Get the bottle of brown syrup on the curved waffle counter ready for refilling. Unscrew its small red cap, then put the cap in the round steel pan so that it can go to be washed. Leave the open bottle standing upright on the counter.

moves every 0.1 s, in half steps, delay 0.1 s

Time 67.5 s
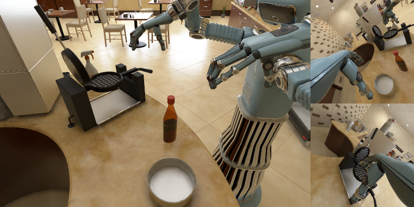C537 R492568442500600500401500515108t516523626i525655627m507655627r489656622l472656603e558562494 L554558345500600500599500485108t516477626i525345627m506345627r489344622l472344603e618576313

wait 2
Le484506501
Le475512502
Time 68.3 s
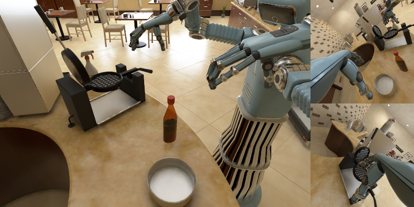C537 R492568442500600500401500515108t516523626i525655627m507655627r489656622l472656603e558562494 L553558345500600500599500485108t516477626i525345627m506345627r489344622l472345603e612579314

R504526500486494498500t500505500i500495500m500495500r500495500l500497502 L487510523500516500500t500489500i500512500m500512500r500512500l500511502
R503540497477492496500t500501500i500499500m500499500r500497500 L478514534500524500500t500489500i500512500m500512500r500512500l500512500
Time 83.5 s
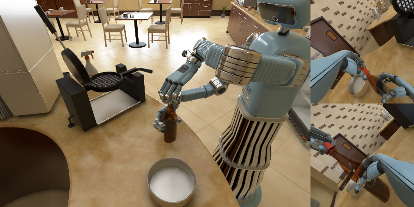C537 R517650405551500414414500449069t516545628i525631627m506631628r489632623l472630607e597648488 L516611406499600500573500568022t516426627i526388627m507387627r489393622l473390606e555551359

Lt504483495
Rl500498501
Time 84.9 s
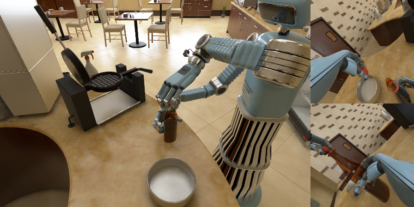C537 R517650405550500414414500450096t516533628i525646627m506646628r489645623l472648607e597649488 L514605380500600500580500560022t517426628i525388627m507387627r489393622l473390606e579547333

R498498505t500499499l501501500 L492546411499512502500
R490500517i500499500 L493558418500512500500
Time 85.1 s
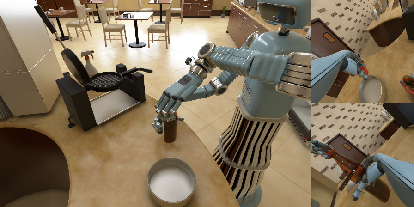C537 R517650405550500414414500450105t516527626i525649627m506648627r489648622l472653606e597649488 L513609370500600500583500556022t517426628i525388627m507387627r489393622l473390606e588551327

R481500531l500499500 L494568427500512500500
R475500546 L494578436499510502500
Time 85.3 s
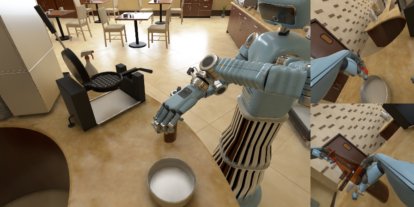C537 R516650408550500414414500450102t516530627i525648627m506648627r489648622l473651606e595648489 L512616361501600500586499552022t517426628i525388627m507387627r489393622l473390606e594554323

R469498558l500501500 L496586446501510503500
R466498570 L497592454502512501500
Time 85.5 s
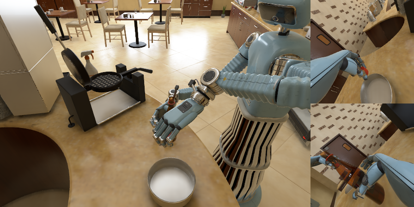C537 R513650413550500414414500450102t516529627i525648627m506648627r489648622l472651606e593646492 L511625354501600500588500548022t517426628i525388627m507387627r489393622l473390606e597556321

R479492574 L497594463500512500500
R514480566 L498594475499508502500
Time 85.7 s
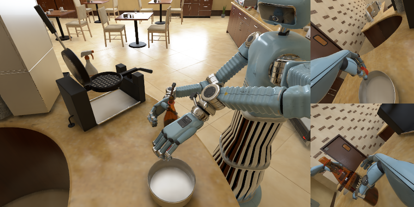C537 R509649422550500414414500450102t516529627i525648627m506648627r489649622l472652606e591644495 L511636349501600500590499544022t517426628i525388627m507387627r489393622l473390606e597558321

R536476552e538514557 L500582485501504503500
R538482533l500500499 L501562489
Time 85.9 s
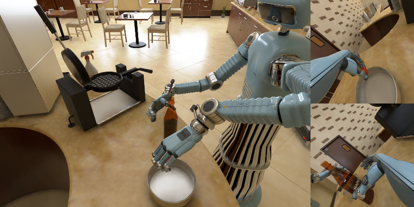C537 R512647428550500413413500450102t516529626i525648627m506648627r489649622l473652606e596646502 L511646346501600500591500541022t517426628i525388627m507387627r489393622l473390606e595560321

R527488517 L498538495e477508507
L499518497
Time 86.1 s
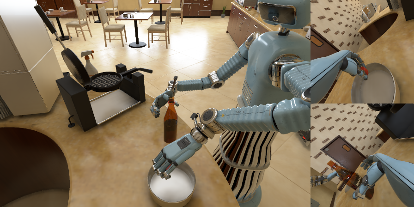C537 R515645431550500413413500450102t516529626i525648627m506648627r489649622l473651607e599647505 L511652345500600500591500541022t518426628i525388627m507387627r489393622l473390606e592561322

Rl499501499 Lt501483494
R502500501l499501499
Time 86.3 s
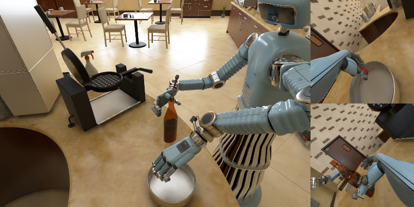C537 R516645432550500414414500450102t516529626i525648627m506648627r489649622l474648609e599647505 L510653345500600500591500541022t517426628i525388627m507387627r489393622l473390606e592561322

L501500503
Rl500501499 L501508503
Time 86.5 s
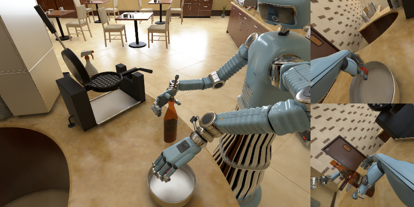C537 R516645432550500414414500450102t516529626i525648627m506648627r489649622l474646610e599647505 L510653345500600500591500541022t517426627i525388627m507387627r489393622l473390606e592561322

Rl500503498 L500524500
L500544500
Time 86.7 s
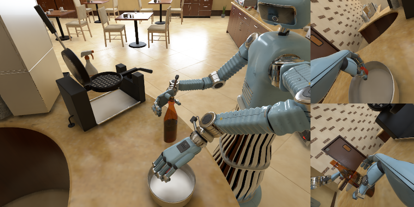C537 R516645432550500414414500450102t516529626i525648627m506648627r489649622l474645611e599647505 L510654345500600500591500541022t517426627i525388627m507387627r489393622l473390606e590562322

L500564500
R500498500l499504497 L502566501
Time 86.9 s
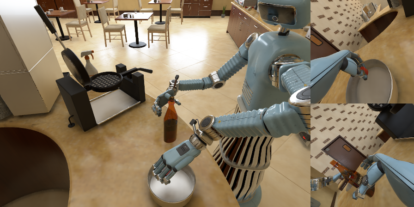C537 R516645432550500414414500450102t516529626i525648627m506648627r489649622l474648609e599647505 L510660345500600500591500541022t517426627i525388627m507387627r489393622l473390606e587566323

Rl498504497 L502552501
L500534500
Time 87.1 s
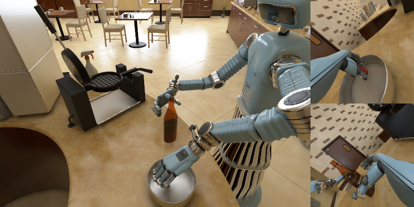C537 R516645432550500414414500450102t516529626i525648627m506648627r489649622l474650608e599647505 L510668345500600500591500541022t517426627i525388627m507387627r489393622l473390606e584569324

Rl499502498 L500524500
Rl500501499 L502516501t501491498i499508499m500505499
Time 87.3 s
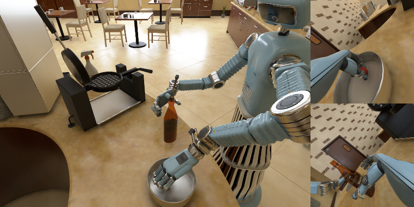C537 R516645432550500414414500450102t516529626i525648627m506648627r489649622l473651607e599647505 L510671345500600500591500541022t517426627i525388627m507387627r489393622l473390606e582571324

L501506503t500499500i500501500m500501500
Rl500502499 L500502500t500502500i500498500m500498500r500498500l500498500
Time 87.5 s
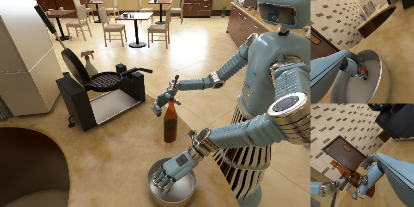C537 R516645432550500414414500450102t516529626i525648627m506648627r489649622l473649608e599647505 L511673345500600500591500541023t517427628i526388627m507387627r489393622l473390606e582571325

Lt500506501i500496500m500496500r500495500l500495500
Rl499502498 Lt500506502i500491500m500491500r500491500l500490500
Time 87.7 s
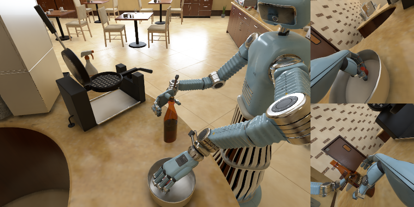C537 R516645432550500414414500450102t516529626i525648627m506648627r489649622l473650608e599647505 L510673345500600500591500541027t517429628i526386627m507385628r489392622l473389606e582572325

Lt500515499i499485500m500485500r500487500l500489499
Lt500512499i499492500m500492500l500490500
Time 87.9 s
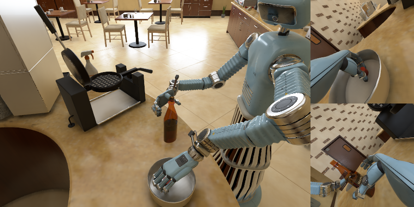C537 R516645432550500414414500450102t516529626i525648627m506648627r489649622l473651607e599647505 L510673345500600500591500541036t517433629i526380628m507380628r489386623l473382607e582572325

Lt500509498i499501500m500501500
Lt499509496i500505500
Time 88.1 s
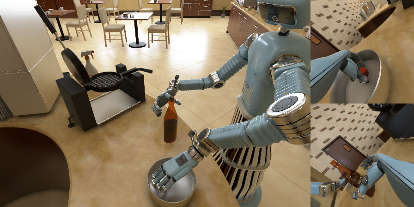C537 R516644432550500414414500450102t516529626i525648627m506648627r489649622l473651606e599647505 L510673345500600500591500541051t516441630i525373628m507373628r489379623l472377606e582572325

Lt500499498
L500488500t500503500i500496500m500496500r500494500l500495500
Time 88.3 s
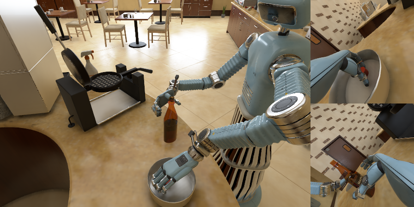C537 R516645432550500414414500450102t516529626i525648627m506648627r489649622l472651606e599647505 L510673345500600500591500541051t516445628i525378628m507377628r489378622l472375607e582572325

L502472501t500505500i500495500
L502452501
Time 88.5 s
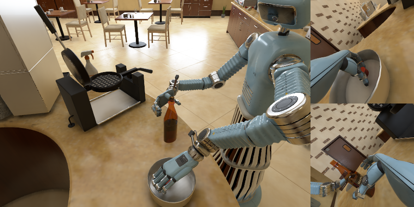C537 R516645432550500414414500450102t516529626i525648627m506648627r489649622l472651606e599647505 L510671345500600500591500541055t516446628i525375628m507375628r489375623l472372607e583570324

L499428502
L506412501e548452487
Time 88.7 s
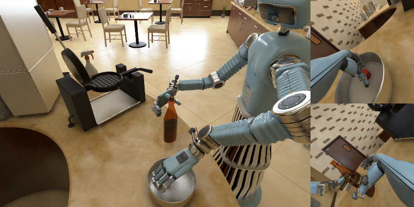C537 R516645432550500414414500450102t516529626i525648627m506648627r489649622l472651606e599647505 L510665345500600500591500541059t516448628i525373628m507373628r489372623l472370607e587566323

L516406499e559454485
L533414495
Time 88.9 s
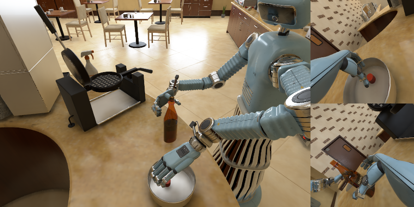C537 R516645432551500414414500449102t516529626i525648627m506648627r489649622l472651606e599647505 L511655345500600500591500541059t516449628i525373628m507373628r489372622l472370607e594561321

L554430492
L561450492
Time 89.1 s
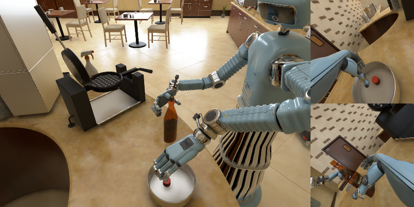C537 R516645432551500414414500449102t516529626i525648627m506648627r489649622l472651606e599647505 L516645344500600500591500541059t516449628i525373628m507373628r489372622l472370607e603558319

L549468494
L530482496
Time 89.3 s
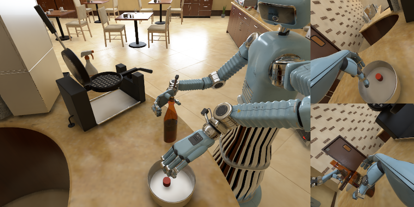C537 R516644432551500414414500449102t516529626i525648627m506648627r489649622l472651606e599647505 L522640343499600500591501541059t516449628i525373628m507373628r489372622l472370607e611556318

hold
hold
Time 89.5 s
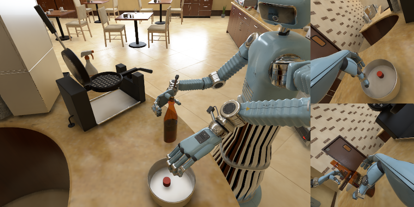C537 R516644432551500414414500449102t516529626i525648627m506648627r489649622l472651606e599647505 L525639343499600500591500541059t516449628i525373628m507373628r489372622l472370607e613556318

L500500500
hold
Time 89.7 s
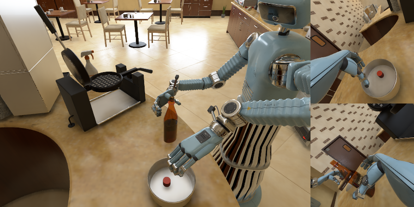C537 R516645432550500414414500450102t516529626i525648627m506648627r489649622l472651606e599647505 L525639343500600500591500541059t516449628i525373628m507373628r489372622l472370607e613556318

hold
hold
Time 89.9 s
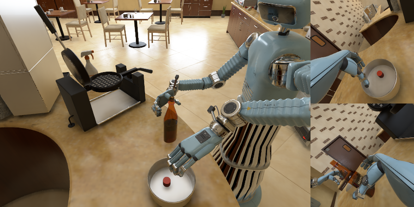C537 R516645432550500414414500450102t516529626i525648627m506648627r489649622l472651606e599647505 L525639343500600500591500541059t516449628i525373628m507373628r489372622l472370607e613556318

L500500500
hold
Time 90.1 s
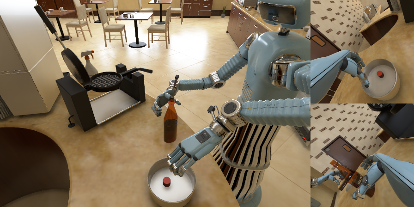C537 R516645432550500414414500450102t516529626i525648627m506648627r489649622l472651606e599647505 L525639343500600500591500541059t516449628i525373628m507373628r489372622l472370607e613556318

hold
hold
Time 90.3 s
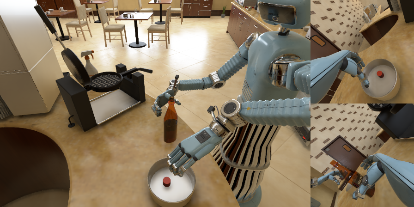C537 R516645432550500414414500450102t516529626i525648627m506648627r489649622l472651606e599647505 L525639343500600500591500541059t516449628i525373628m507373628r489372622l472370607e613556318

hold
hold
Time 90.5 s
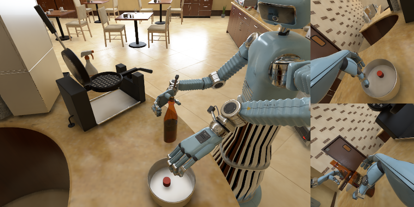C537 R516645432550500414414500450102t516529626i525648627m506648627r489649622l472651606e599647505 L525639343500600500591500541059t516449628i525373628m507373628r489372622l472370607e613556318

hold
hold
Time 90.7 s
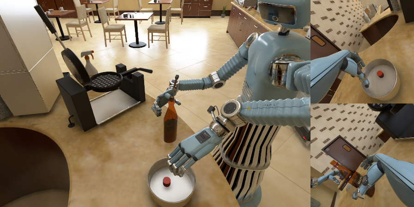C537 R516645432550500414414500450102t516529626i525648627m506648627r489649622l472651606e599647505 L525639343500600500591500541059t516449628i525373628m507373628r489372622l472370607e613556318

hold
hold
